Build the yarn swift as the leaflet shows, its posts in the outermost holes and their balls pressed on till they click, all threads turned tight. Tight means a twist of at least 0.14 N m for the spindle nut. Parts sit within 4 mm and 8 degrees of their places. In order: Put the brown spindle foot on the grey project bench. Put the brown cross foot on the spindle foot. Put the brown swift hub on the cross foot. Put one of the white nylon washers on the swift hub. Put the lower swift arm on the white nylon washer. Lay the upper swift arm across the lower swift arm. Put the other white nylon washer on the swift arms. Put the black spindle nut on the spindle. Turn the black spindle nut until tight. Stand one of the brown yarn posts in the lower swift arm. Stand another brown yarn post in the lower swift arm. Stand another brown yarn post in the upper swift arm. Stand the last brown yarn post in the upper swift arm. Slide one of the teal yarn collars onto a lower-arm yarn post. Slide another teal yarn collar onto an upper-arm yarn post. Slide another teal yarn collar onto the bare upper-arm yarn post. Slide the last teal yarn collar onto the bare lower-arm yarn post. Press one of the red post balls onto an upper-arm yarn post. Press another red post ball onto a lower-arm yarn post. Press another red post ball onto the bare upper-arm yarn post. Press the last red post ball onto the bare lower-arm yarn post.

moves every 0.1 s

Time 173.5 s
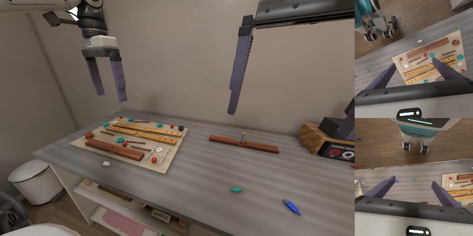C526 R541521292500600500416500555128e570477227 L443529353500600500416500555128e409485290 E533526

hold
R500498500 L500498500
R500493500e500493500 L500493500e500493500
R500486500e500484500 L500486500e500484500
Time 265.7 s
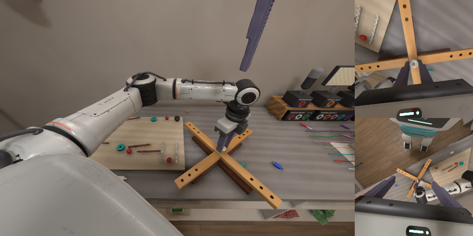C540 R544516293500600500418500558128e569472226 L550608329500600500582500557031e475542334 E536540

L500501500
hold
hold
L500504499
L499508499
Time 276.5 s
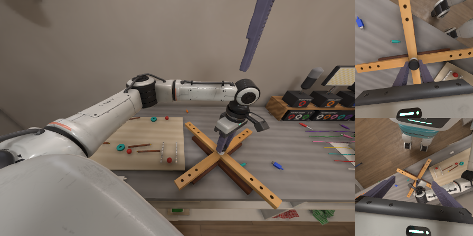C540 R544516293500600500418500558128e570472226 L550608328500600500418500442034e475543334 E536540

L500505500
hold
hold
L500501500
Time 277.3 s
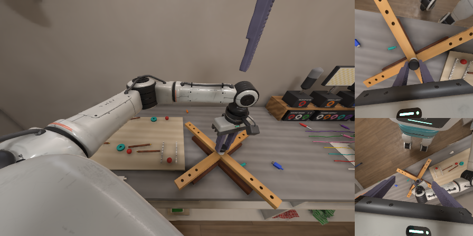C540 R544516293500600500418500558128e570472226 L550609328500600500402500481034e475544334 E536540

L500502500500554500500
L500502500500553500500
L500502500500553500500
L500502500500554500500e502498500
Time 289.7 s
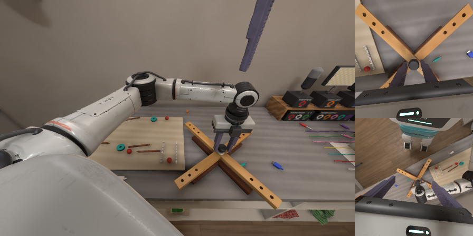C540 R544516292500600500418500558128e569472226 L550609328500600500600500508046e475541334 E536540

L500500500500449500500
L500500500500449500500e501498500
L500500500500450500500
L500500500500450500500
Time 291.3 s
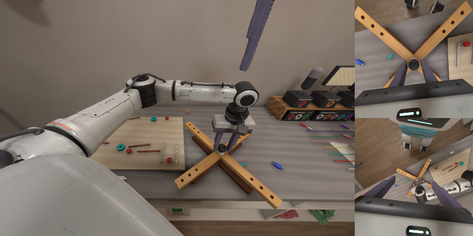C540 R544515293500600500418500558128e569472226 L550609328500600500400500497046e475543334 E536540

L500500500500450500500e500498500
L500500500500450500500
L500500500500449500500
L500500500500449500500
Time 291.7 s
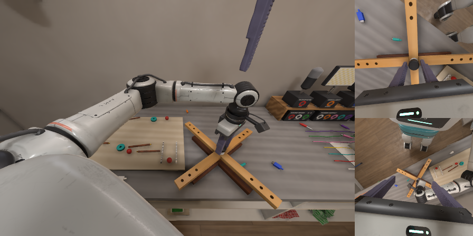C540 R544516293500600500418500558128e570472226 L550609328500600500431500428046e475543334 E536540

L500500500500453500500
L500500500500471500500
L500501500500490500500
hold
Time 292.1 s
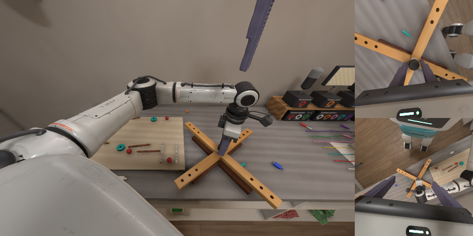C540 R544516293500600500418500558128e569472226 L550609328500600500461500408046e475545334 E536540

L500500500500500500460
L500500500500500500460
L500500500500500500460
hold
L500500500500500500490
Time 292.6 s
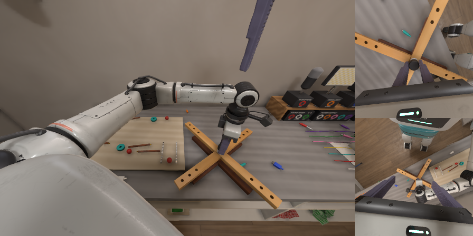C540 R544516293500600500418500558128e569472226 L550609328500600500461500408034e475545334 E536540

L500500500500500500490
L500500500500501500490
L500501500e500497500
L500503500500503500500e500497500
L500503500500521500500
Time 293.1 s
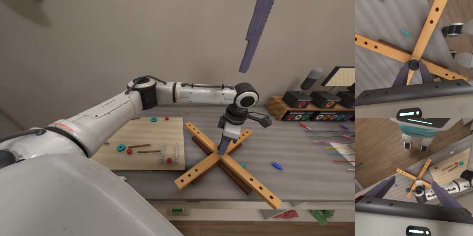C539 R544516293500600500418500558128e570472226 L550610328500600500459500409034e475544334 E536540

L500503500500541500500
L500503500500550500500
L500503500500551500500
L500503500500551500500e498497501
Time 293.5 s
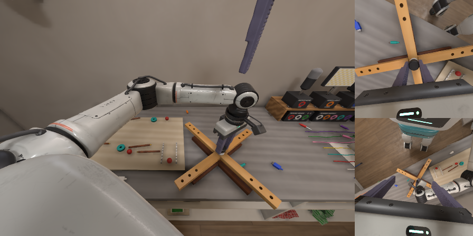C539 R544516293500600500418500558128e570472226 L550610328500600500415500447034e475545334 E536540

L500503500500551500500
L500503500500551500500
L500503500500552500500
L500503500500552500500
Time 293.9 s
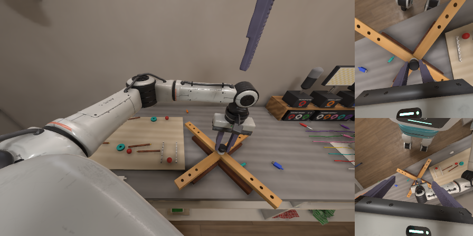C539 R544515293500600500418500558128e570472226 L550609328500600500405500531034e475543334 E536540

L500503500500551500500e501498500
L500503500500551500500
L500503500500551500500
L501503500500552500500
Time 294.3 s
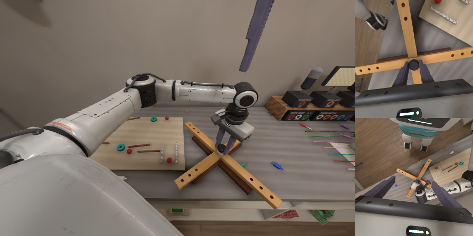C539 R544516293500600500418500558128e570472226 L550610328500600500453500588034e475543334 E536540

L501502500500552500500e500499500
L501502500500551500500
L501502500500551500500
L500502500500552500500e501498500
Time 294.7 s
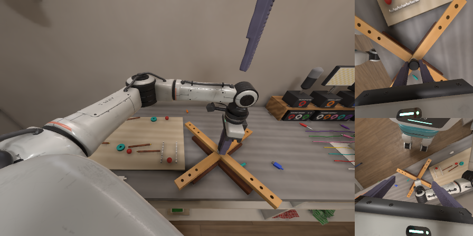C540 R544516293500600500418500558128e570472226 L550609328500600500518500598034e475542334 E536540

L500502499500552500500
L500502499500551500500
L500502499500551500500
L500502499500552500500e500499500
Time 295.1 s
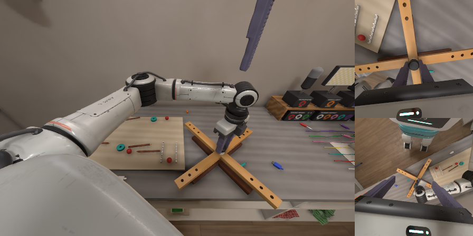C540 R544516293500600500418500558128e569472226 L550609328500600500587500549034e475542334 E536540

L500502499500552500500
L500502499500551500500
L500502499500551500500e500499500
L500502499500552500500
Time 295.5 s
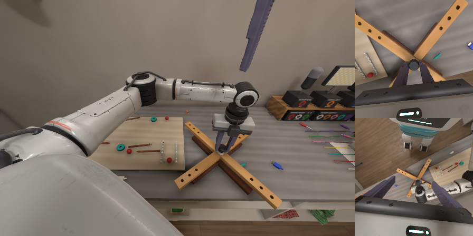C540 R544516293500600500418500558128e570472226 L550610328500600500597500475034e475541334 E536540

L500502499500552500500
L500502499500551500500e500500500
L500502499500551500500
L500502499500552500500
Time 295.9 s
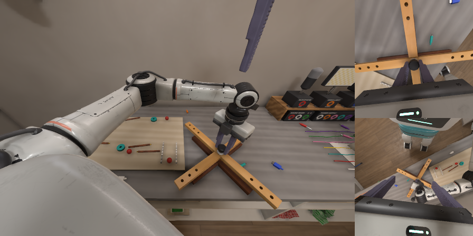C540 R544516293500600500418500558128e570472226 L550610328500600500551500414034e475541334 E536540

L500502499500548500500e500499500
L500502500500530500500
L500502500500511500500
hold
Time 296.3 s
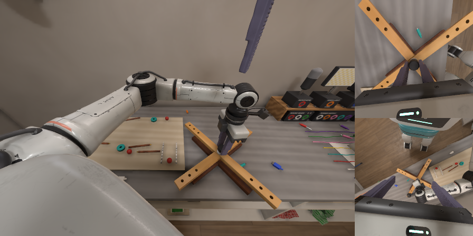C539 R544516293500600500418500558128e570472226 L550610328500600500508500400034e475541334 E536540

hold
L500501500
L500500500500500500512
hold
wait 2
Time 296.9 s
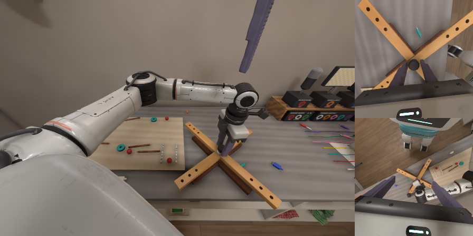C540 R544516293500600500418500558128e570472226 L550610328500600500508500400046e475541334 E536540

L500500500500497500500
L500500500500479500500
L500500500500459500500
L499500500500451500500e498498501
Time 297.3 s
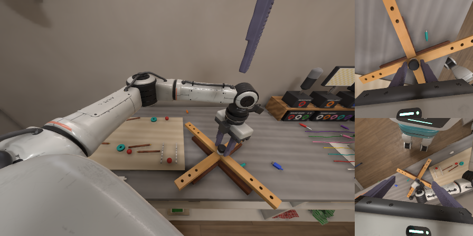C540 R544516293500600500418500558128e570472226 L550610328500600500547500412046e475541334 E536540

Re499502500 L500500500500450500500
L500499500500449500500
L501499499500449500500
L500501499500449500500
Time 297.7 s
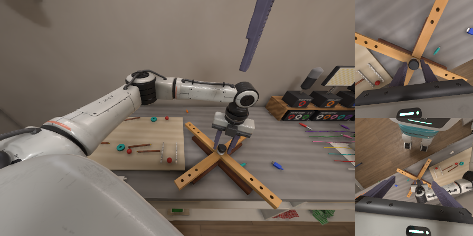C539 R544516292500600500418500558128e569472226 L550609328500600500595500470046e475540334 E536540

L500500500500449500500
L499500500500450500500
L500500500500450500500
L500500500500449500500e501498500
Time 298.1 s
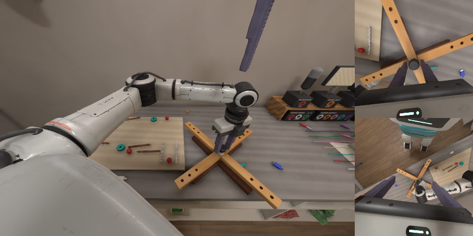C540 R544516293500600500418500558128e569472226 L550609328500600500589500545046e475542334 E536540

L500500500500449500500
L500500500500449500500
L500500500500450500500
L500500500500450500500e500500500
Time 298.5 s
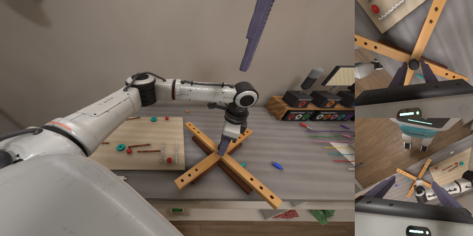C540 R544516293500600500418500558128e570472226 L550609328501600500533500595046e475542334 E536540

L500501500500449500500
L500500500500449500500
L500500500499449500500e500501500
L500500500499450500500
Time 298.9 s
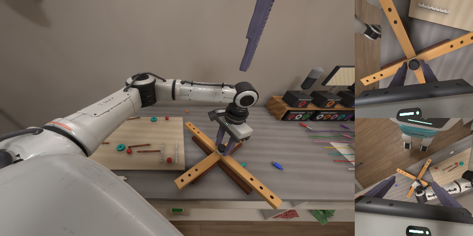C540 R544516293500600500418500558128e569472226 L550610328500600500457500590046e475542334 E536540

L500500500500450500500
L500500500500449500500e501498500
L500500500500449500500
L500500500500449500500
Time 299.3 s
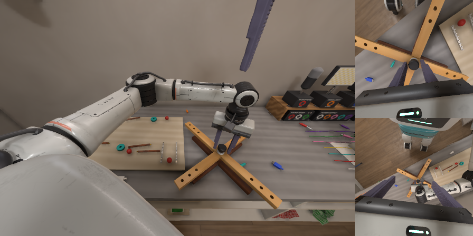C540 R544516293500600500418500558128e569472226 L550609328500600500406500534046e475542334 E536540

L500500499500449500500
L500500500500450500500
L500500500500450500500e500499500
L500500500500449500500
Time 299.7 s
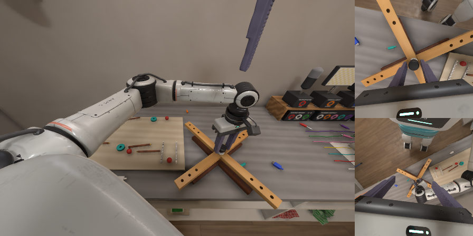C540 R544516293500600500418500558128e569472226 L550609328500600500409500459046e475543334 E536540

L500500500500449499500
L500500500500449499500
L500500501500453500500e500500500
L500500500500471500500
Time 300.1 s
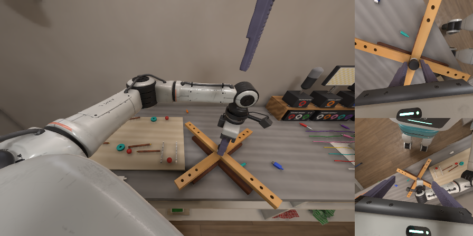C540 R544516293500600500418500558128e569472226 L550609328500600500453500412046e475543334 E536540

L500500500500490500500
hold
L500500500500500500460
L500500500500500500460
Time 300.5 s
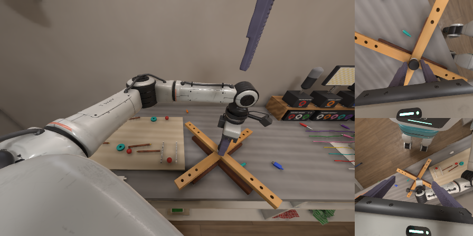C540 R544515293500600500418500558128e569472226 L550609328500600500461500408046e475543334 E536540

L500500500500501500460
L500500500500501500460
L500500500500500500490
L500500500500500500490
L500500500500500500490
L500502500
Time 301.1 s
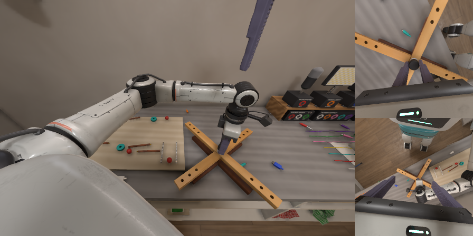C540 R544515293500600500418500558128e569472226 L550609328500600500461500408034e475543334 E536540

L500503500500503500500
L500503500500521500500
L500503500500541500500
L500503500500550500500e501498500
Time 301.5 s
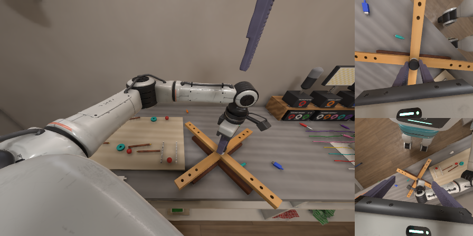C539 R544515293500600500418500558128e569472226 L550609328500600500427500431034e475543334 E536540

L500503500500551500500
L500503500500551500500
L500503500500552500500
L500503500500552500500e501498500
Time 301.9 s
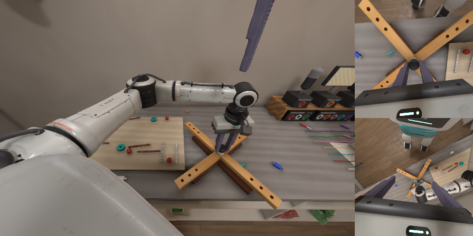C539 R544516293500600500418500558128e570472226 L550610328500600500400500492034e475543334 E536540

L500503500500551500500
L500503500500551500500
L500503500500552500500
L500503500500552500500e501498500
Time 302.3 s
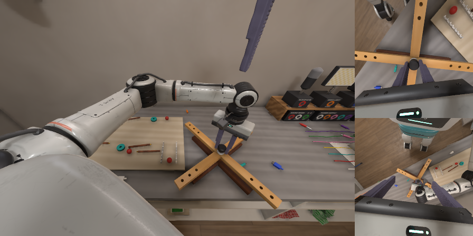C539 R544516293500600500418500558128e570472226 L550610328500600500430500571034e475543334 E536540

L500503500500551500500
L500503500500551500500
L500503500500551500500
L500503500500552500500e501497500
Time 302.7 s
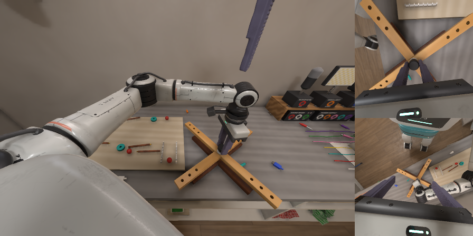C539 R544516293500600500418500558128e570472226 L550610328500600500499500600034e475542334 E536540

L500503500500552500500
L500503500500551500500
L500503500500551500500
L500503500500552500500
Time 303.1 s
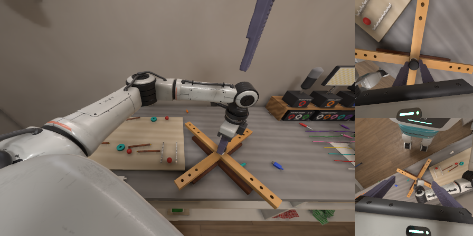C539 R544516293500600500418500558128e569472226 L550610328500600500569500572034e475541334 E536540

L500503500500552500500e500499500
L500503500500551500500
L500503500500551500500
L500503500500552500500
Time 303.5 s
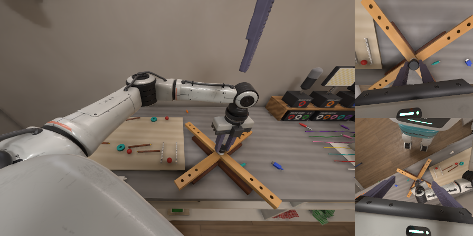C539 R544516293500600500418500558128e570472226 L550610328500600500600500503034e475541334 E536540

L500503500500552500500e500499500
L500503500500551500500
L500503500500551500500
L500503500500552500500
